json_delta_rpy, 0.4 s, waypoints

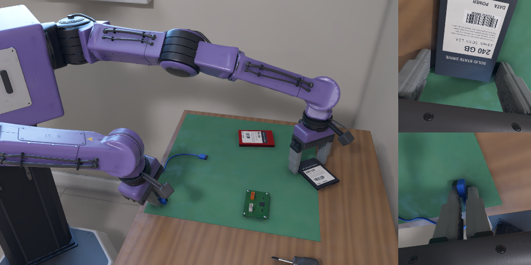R 401 273 19, -14 37 -92, 44 -81 -39, 11. L 502 671 14, 0 0 -100, -13 -99 0, 82. Camera 989 17 669, -68 44 -59, 54 84 0

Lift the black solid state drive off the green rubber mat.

{"right": {"position": {"x": 1.0, "y": -0.3, "z": -4.3}, "rotation": {"roll": -0.1, "pitch": 0.0, "yaw": 0.7}}, "left": {"position": {"x": 0.1, "y": 0.3, "z": -1.4}, "rotation": {"roll": 0.0, "pitch": 0.0, "yaw": -0.2}, "grip": 0.84}}
